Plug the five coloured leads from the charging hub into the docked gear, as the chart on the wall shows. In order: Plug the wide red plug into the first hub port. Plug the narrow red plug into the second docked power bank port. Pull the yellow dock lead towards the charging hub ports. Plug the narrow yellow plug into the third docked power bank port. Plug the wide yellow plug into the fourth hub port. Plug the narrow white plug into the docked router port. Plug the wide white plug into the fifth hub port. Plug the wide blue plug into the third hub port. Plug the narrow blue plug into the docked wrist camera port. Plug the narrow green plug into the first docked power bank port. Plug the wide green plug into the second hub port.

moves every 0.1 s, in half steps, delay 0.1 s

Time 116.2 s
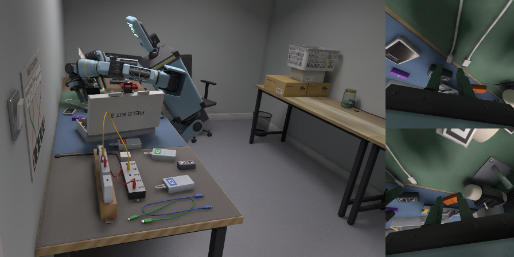C520 R363630747542587472555500583030e351602836 L342646715542587472556500583030e393589711

L500504500
L504528493
L508550488500498500500
L505548491
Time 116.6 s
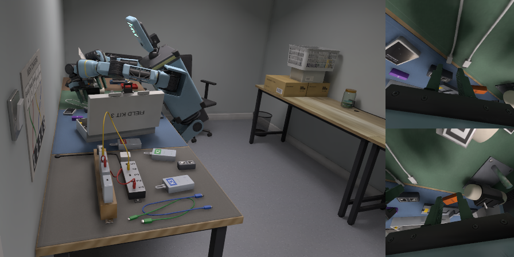C520 R363630747542587472555500583030e351602836 L342649715542587472556500583030e393590710

L501532496
R500500500 L500514500
hold
hold
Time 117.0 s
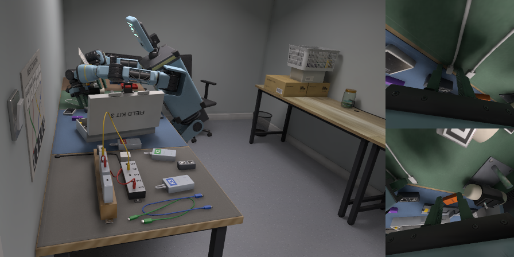C520 R363630747542587472555500583030e351602836 L343656714542587472555500584030e393594709

hold
L500504500500500500470
hold
hold
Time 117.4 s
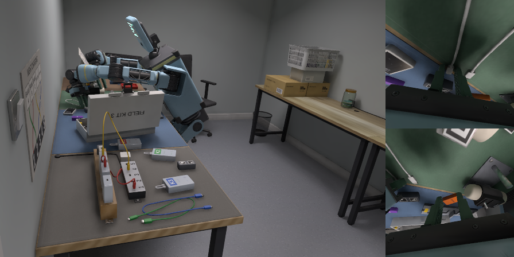C520 R363630747542587472555500583030e351602836 L343656714542587473555500584015e393594709

hold
R498506493 L500496494503500505500
R496512480 L499484485508500515500
R498522460502496501500 L497472476512500523500
